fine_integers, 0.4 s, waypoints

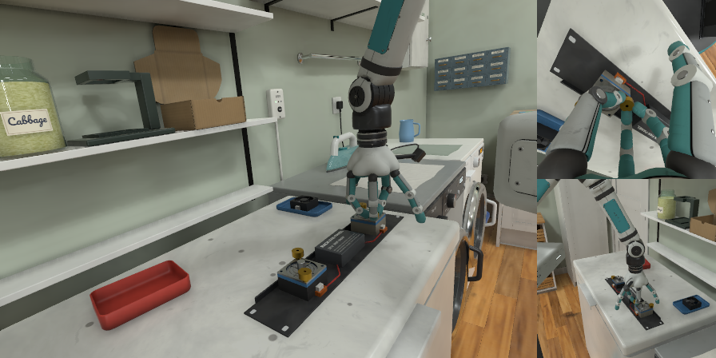R 512 93 58, 0 0 -100, -33 95 0, 16, tips 0 -16 146, 90 -29 145, 10 14 145, -9 13 145, -89 -29 145. Base. Camera -27 470 313, 94 -25 -24, -29 -95 -11
51172,9265,5800,5200,-30980,-52,1593,0,-1579,14576,8969,-2931,14494,974,1356,14540,-887,1262,14491,-8937,-2886,14461,0,0,0

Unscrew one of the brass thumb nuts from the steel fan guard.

51115,9263,5983,17507,-26112,58,101,0,-199,13726,8930,-2923,14511,477,216,13854,-307,486,13958,-8947,-2885,14453,-1,-6,-2
